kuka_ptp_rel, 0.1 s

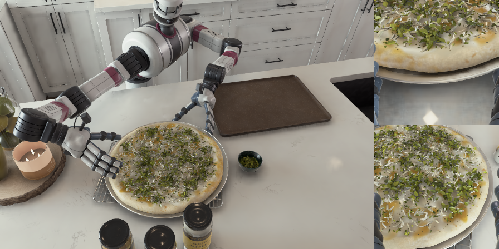R joints 170 86 89 44 -62 -103 19, 551 -700 151, 69 50 -52, 64 -75 14, 126, tips 0 -76 145, 23 74 147, 0 75 146, -23 74 146. L joints 124 -11 101 72 88 37 -102, 618 -368 37, 9 -89 -44, -99 -3 -14, 126, tips 0 77 145, 23 -74 147, 0 -75 146, -23 -75 147. Torso joints 28. Camera 1041 -1083 801, -39 62 -68, 85 53 0

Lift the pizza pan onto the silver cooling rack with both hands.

R: PTP_REL {A1 -1.94, A2 0.05, A3 2.12, A4 0.07, A5 0.02, A6 0.20, A7 0.15}
L: PTP_REL {A1 -0.11, A2 -0.48, A3 0.07, A4 -0.75, A5 0.24, A6 0.00, A7 -0.49}
L: SET_thumb({thumb_x 0.0, thumb_y -1.1, thumb_z 0.7})
